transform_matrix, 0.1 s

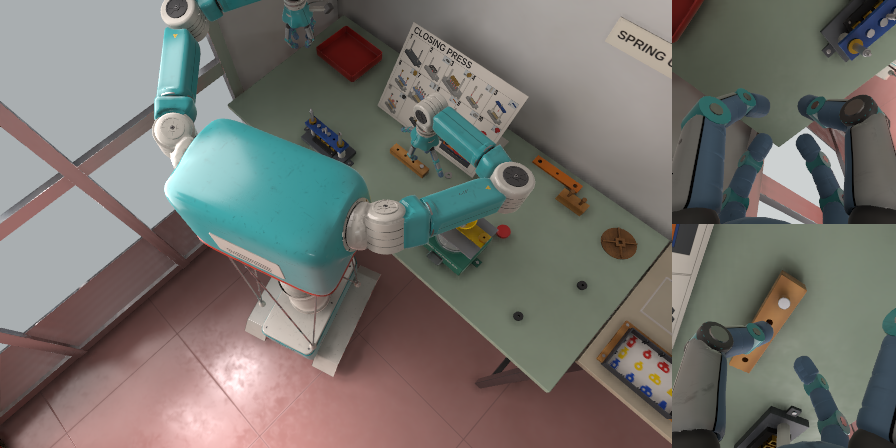R 426 -244 107, 1 0 -100, -84 54 -1, 27, tips 0 -20 123, 96 0 109, 0 20 123, -96 0 109. L 521 194 304, 0 0 -100, -34 -94 0, 32, tips 0 23 123, 23 0 123, 0 -22 123, -23 0 123. Base. Camera -307 -391 1258, 33 22 -92, 44 -90 -6
right matrix: -0.537 -0.844 0.007 0.426 -0.844 0.537 0.001 -0.244 -0.005 -0.005 -1.000 0.107; gripper: 0.027; thumb: 0.000 -0.020 0.123; index: 0.096 0.000 0.109; middle: 0.000 0.020 0.123; ring: -0.096 0.000 0.109
left matrix: 0.941 -0.337 0.003 0.521 -0.337 -0.941 0.002 0.194 0.002 -0.003 -1.000 0.304; gripper: 0.032; thumb: 0.000 0.023 0.123; index: 0.023 0.000 0.123; middle: 0.000 -0.022 0.123; ring: -0.023 0.000 0.123
base: 0.000 0.000 0.000

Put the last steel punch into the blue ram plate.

right matrix: -0.557 -0.830 0.005 0.426 -0.830 0.557 -0.001 -0.254 -0.002 -0.005 -1.000 0.069; middle: 0.000 0.021 0.123; ring: -0.095 0.000 0.109
left matrix: 0.941 -0.337 0.003 0.521 -0.337 -0.941 0.003 0.194 0.002 -0.003 -1.000 0.304; gripper: 0.031; thumb: 0.000 0.023 0.124; ring: -0.022 0.000 0.123
